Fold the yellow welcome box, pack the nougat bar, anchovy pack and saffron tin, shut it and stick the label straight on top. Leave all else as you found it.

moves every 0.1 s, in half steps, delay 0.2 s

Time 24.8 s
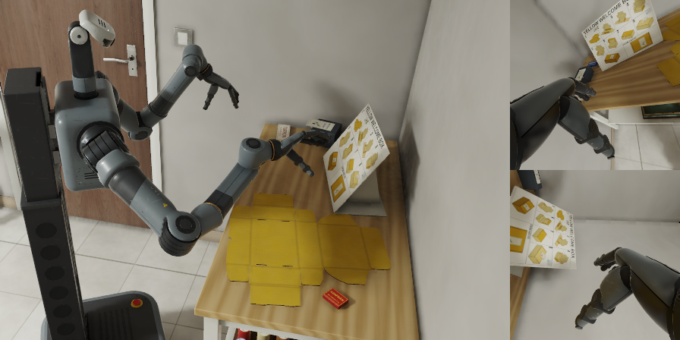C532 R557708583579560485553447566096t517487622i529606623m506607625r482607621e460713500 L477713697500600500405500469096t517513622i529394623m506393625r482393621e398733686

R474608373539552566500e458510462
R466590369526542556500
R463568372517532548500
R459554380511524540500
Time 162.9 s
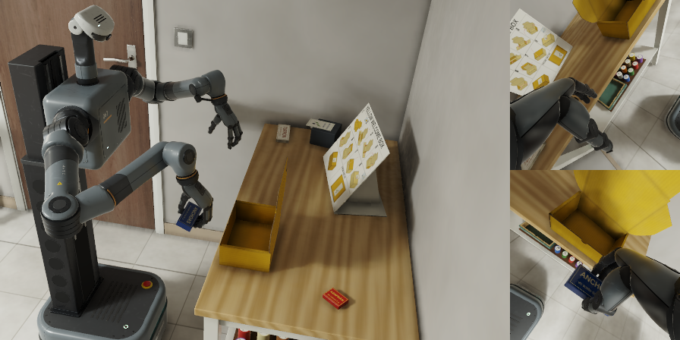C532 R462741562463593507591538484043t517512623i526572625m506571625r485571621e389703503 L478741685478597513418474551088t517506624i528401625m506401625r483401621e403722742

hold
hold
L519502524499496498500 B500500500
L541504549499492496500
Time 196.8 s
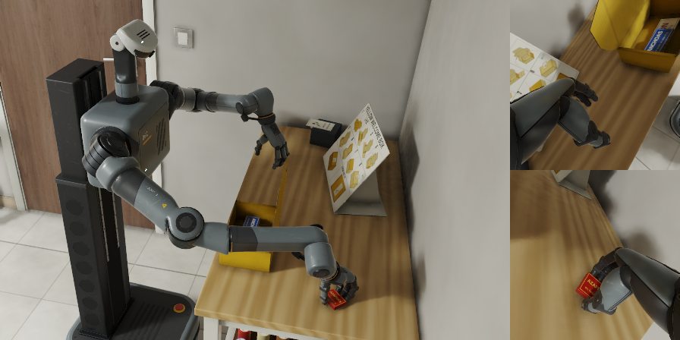C532 R570770514501600500580499560043t517514624i526573625m506572624r485570621e465712507 L522742652480597514421476556069t517496624i527411625m506411625r484411621e448716714

Rt501517497i499488497m500494498r500498500
Ri499488498
Rr500497499
hold
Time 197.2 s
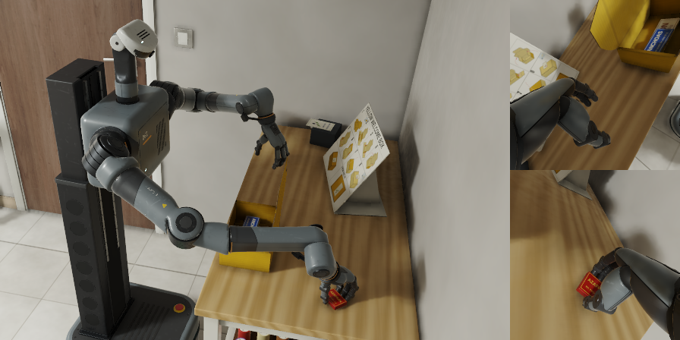C532 R570770514501600500580499560040t517516623i526573625m506572624r485570621e465712507 L522742652480597514421476556069t517496624i527411625m506411625r484411621e448716714

hold
R498480497
R499452496
R502430499500500500500e497474477
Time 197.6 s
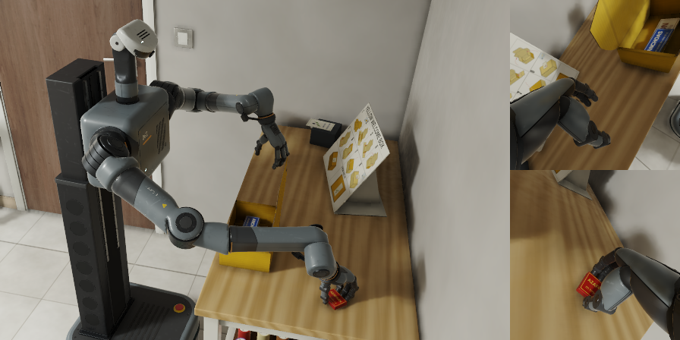C532 R570769514500600500580500560040t517516623i526573625m506572624r485570620e464711507 L522742652480597514421476556069t517496624i527411625m506411625r484411621e448716714

R500424500
R498420501
R493420498500502500500
R462444481500510503500
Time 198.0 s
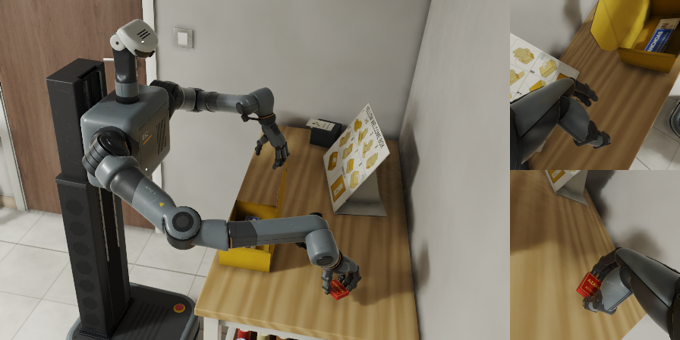C532 R570753514500600500580500560040t517516623i526573625m506572624r485570620e463706502 L522742651480597514421476556069t517496624i527411625m506411625r484411621e448716714

R427472468499516506500
R409488462499518508500
R403492461499520508500e414504433
R406496462499520508500e412496440
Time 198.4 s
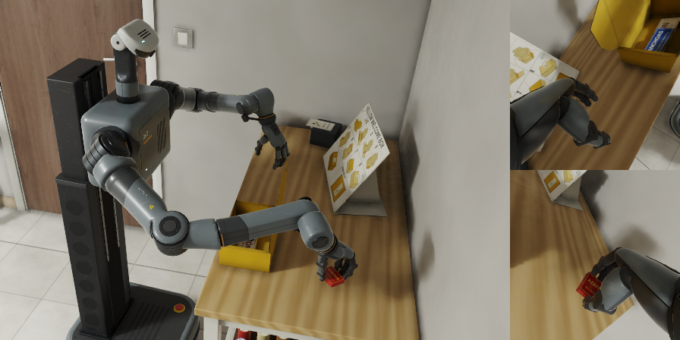C532 R556745508497600498585504552040t517516623i526573625m506572624r485570620e451707489 L522742651480597514421476556069t517496624i527411625m506411625r484411621e448716714

R406496465499520508500t502517498m500495499r500499500
R404496469499520508500
R402496473497522510500
R401494484499522511500
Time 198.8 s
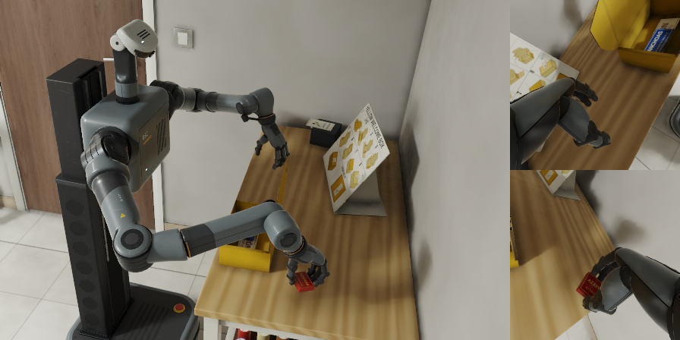C532 R535744501491600498592509538040t517515624i526573625m506571624r485570621e431706477 L522742651480597514421475556069t517496624i527411625m506411625r484411621e448716714

R401494494499522511500
R400494502497522510500
R399494508497524510500e415438483
R401494510499524511500e419428490
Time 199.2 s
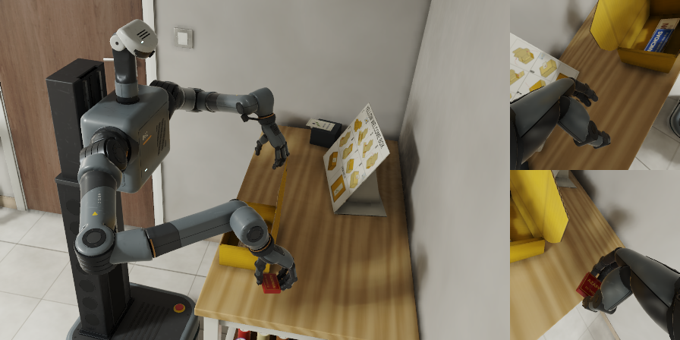C532 R516743499485599497596515524040t517515624i526573625m506571625r485570621e411699471 L522742651480597514421475556069t517496624i527411625m506411625r484411621e448716714

R403494510499522511500e424414497
R421494509499518508500
R441496509499514506500
R469498506t503518497r500498500
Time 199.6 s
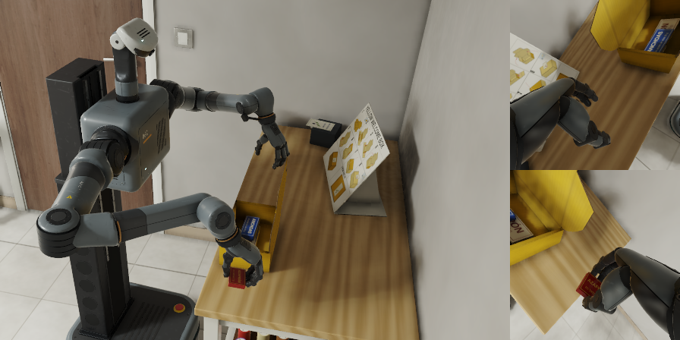C532 R495742501478598498597522507040t517515624i526573625m506571625r485570621e395681471 L522742651480597514421476556069t517496624i527411625m506411625r484411621e448715714

R491500502500502503500
hold
hold
B499500499
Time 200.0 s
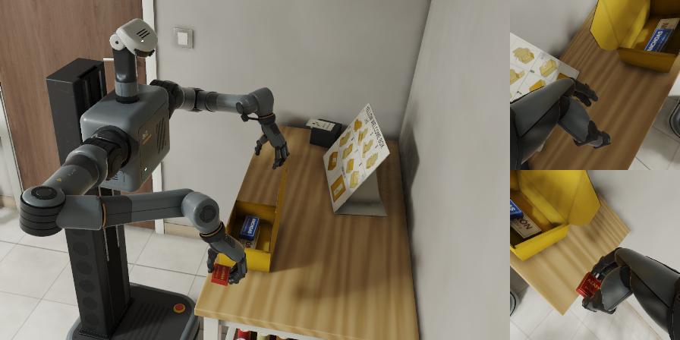C532 R489741503476597499597524503040t518515624i526573625m506571624r485570621e393675472 L522742651480597514421476556069t517496624i527411625m506411625r484411621e448715714

R498500501 B494500494
B484500483
B472501469
R490496497 L493496498 B461502458
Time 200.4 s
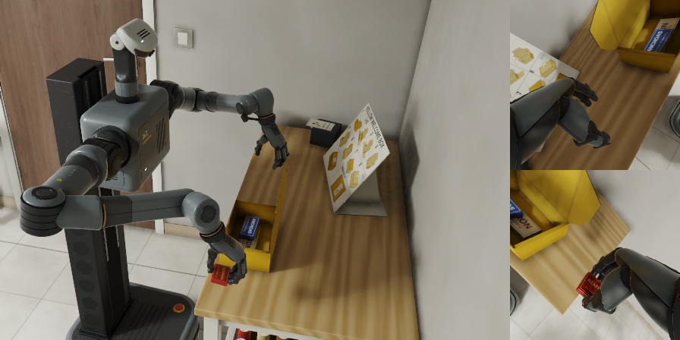C532 R487742502476597499597525502040t518515624i526573625m506571625r485570621e387675472 L522743651480597514422475557069t517496624i527411625m506411625r484411621e447715714

B452502450
B444503444
B439503437
R497498502 L498498501 B436504433
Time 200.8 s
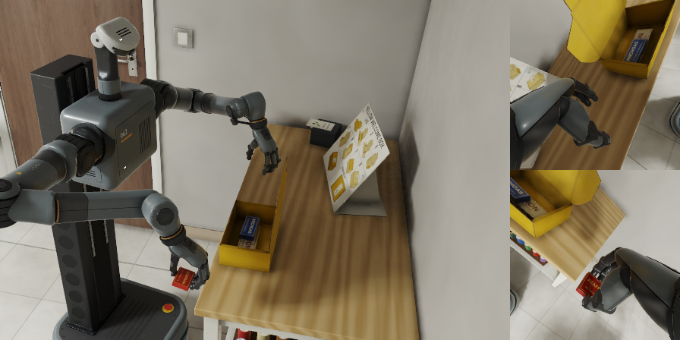C532 R455741496476597503596524489040t518515624i526573625m506571625r485570621e349675482 L509742639482597517430475567069t517496624i527411625m506411625r484411621e444715712

B435504433
B436504434
B440504439
B445503445
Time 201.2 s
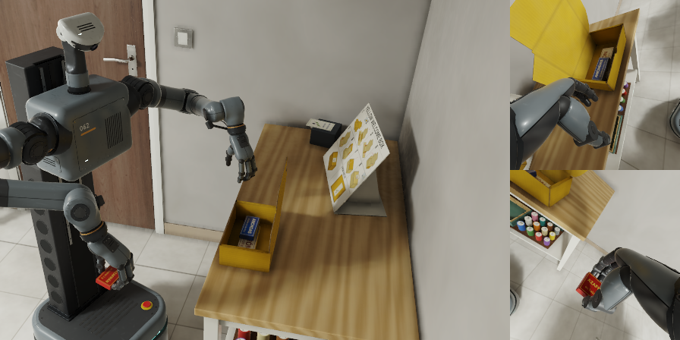C532 R400741497477597508591524467040t518515624i526573625m506571625r485570621e299675504 L485742623487597521447475581069t517496624i527411625m506411625r484411621e440715709

B452502453
L503502500 B462502463
R504502499 B473501472
R506502498t501518497r500498499 L504502499 B485501485
